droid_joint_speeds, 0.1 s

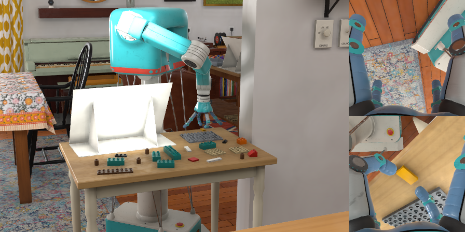R joints 72 11 -108 94 -115 60 -26, 282 -16 755, 0 -1 -100, 69 -72 1, 40, tips 0 -27 111, 93 0 111, 0 27 111, -95 0 110. L joints -39 6 3 48 62 -14 98, -131 349 477, 7 -3 -100, 97 -22 8, 126, tips 0 73 123, 73 0 123, 0 -73 123, -73 0 123. Torso joints 512. Base. Camera 1048 -2121 1339, -39 89 -23, 92 40 0

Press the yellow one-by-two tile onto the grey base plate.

[-0.06, -0.04, -0.03, -0.11, -0.03, -0.04, -0.04, 0.68, 0.000, 0.000, 0.000, 0.000, 0.000, 0.000, 0.000, 0.000, 0.000, 0.000, 0.000, 0.000, 0.00, 0.00, 0.00, 0.00, 0.00, 0.00, 0.00, 0.00, 0.000, 0.000, 0.000, 0.000, 0.000, 0.000, 0.000, 0.000, 0.000, 0.000, 0.000, 0.000, 0.000, 0.000, 0.000, 0.00]
